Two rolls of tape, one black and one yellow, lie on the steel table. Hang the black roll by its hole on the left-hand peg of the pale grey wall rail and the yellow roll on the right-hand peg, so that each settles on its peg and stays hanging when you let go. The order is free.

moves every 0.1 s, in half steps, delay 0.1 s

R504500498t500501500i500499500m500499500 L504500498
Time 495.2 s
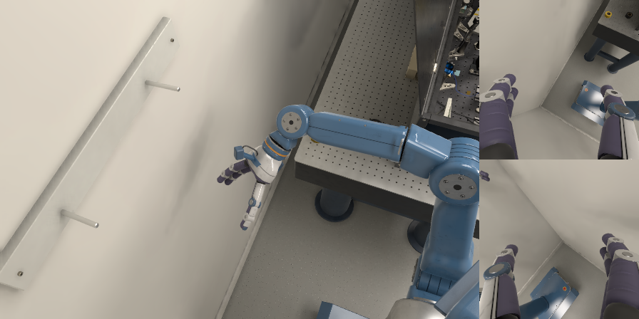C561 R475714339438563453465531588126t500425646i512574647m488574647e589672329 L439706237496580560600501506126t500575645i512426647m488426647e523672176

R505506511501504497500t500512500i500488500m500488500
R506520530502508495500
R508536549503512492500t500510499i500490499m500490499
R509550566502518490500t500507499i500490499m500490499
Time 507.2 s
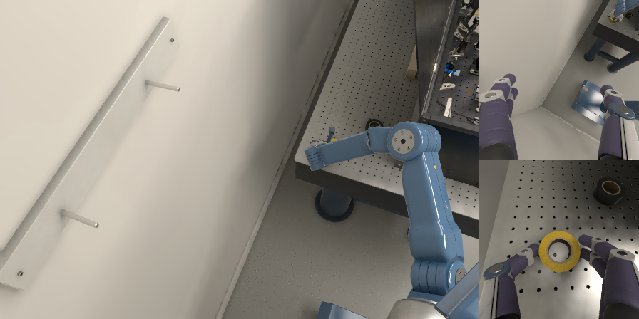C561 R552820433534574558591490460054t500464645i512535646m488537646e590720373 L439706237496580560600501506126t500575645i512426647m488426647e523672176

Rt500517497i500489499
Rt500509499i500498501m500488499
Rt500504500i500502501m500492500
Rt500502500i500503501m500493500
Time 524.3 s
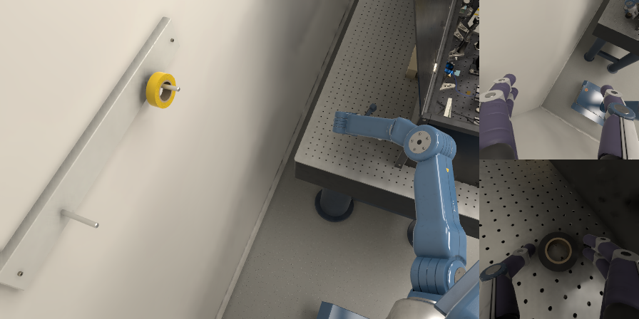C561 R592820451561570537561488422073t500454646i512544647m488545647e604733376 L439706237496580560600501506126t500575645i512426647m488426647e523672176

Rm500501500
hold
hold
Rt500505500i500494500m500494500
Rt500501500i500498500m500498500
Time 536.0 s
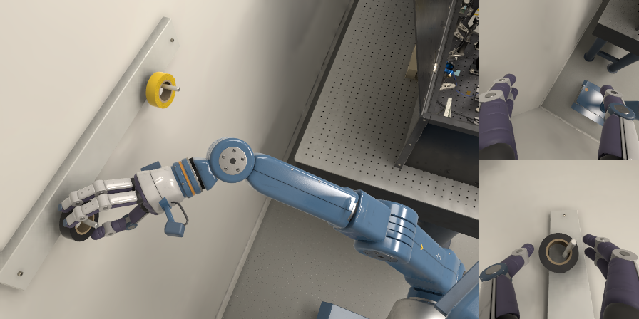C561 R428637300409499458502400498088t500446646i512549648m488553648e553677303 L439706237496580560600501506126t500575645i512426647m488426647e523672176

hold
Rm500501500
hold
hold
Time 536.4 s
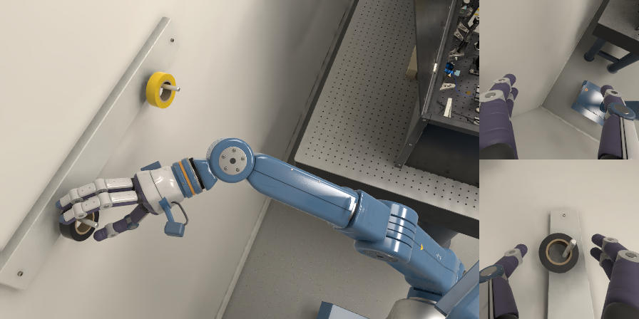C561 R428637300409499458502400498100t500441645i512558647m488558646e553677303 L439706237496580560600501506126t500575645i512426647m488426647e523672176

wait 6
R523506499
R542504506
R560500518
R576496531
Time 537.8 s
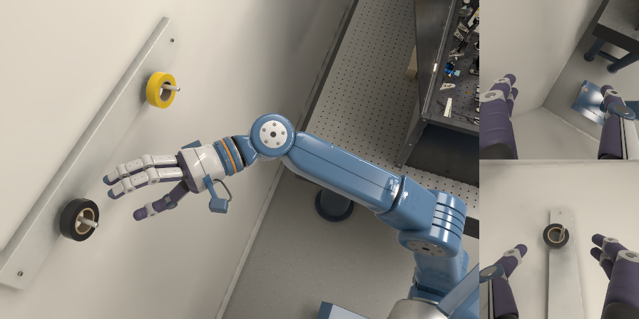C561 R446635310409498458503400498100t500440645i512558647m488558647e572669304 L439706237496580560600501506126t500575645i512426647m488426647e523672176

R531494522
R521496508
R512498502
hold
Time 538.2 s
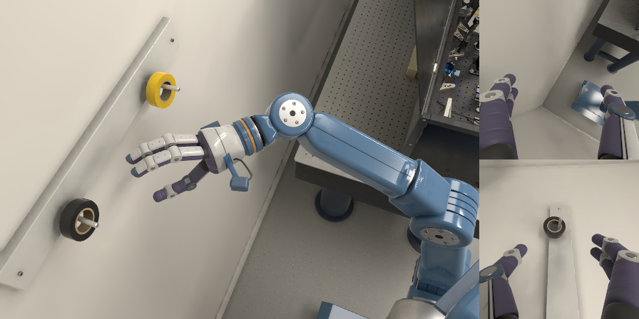C561 R452634316410500457501400498100t500440645i512558647m488558647e577668308 L439706237496580560600500506126t500575645i512426647m488426647e523672176

R506500498
hold
hold
hold
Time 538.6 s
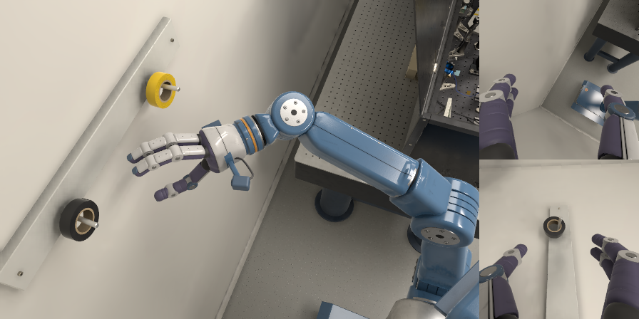C561 R452634316410500457501400498100t500440645i512558647m488558647e577668308 L439706237496580560600501506126t500575645i512426647m488426647e523672176

hold
hold
hold
hold
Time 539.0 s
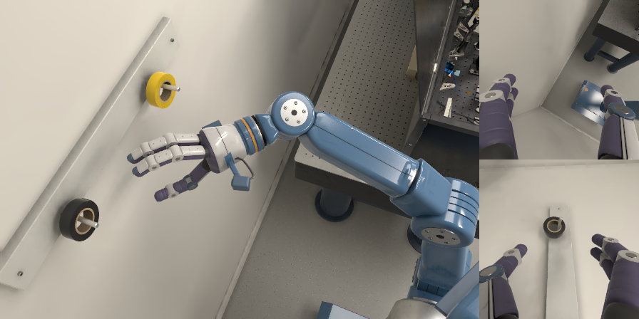C561 R452634316410500457501400498100t500440645i512558647m488558647e577668308 L439706237496580560600501506126t500575645i512426647m488426647e523672176

hold
hold
hold
hold
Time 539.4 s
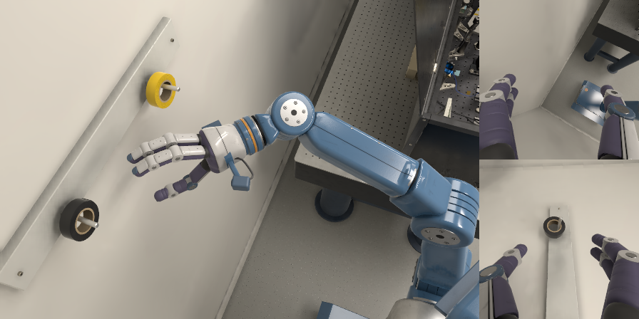C561 R452634316410500457501400498100t500440645i512558647m488558647e577668308 L439706237496580560600501506126t500575645i512426647m488426647e523672176

done
